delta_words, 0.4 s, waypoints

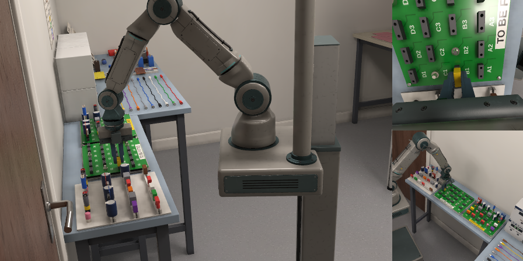R -309 677 1500, -1 100 0, 97 1 24, 12. Base. Camera 725, -2 36 93, 100 6 0

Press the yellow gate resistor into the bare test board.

R up 1 ccw 1 open 12 B500500499
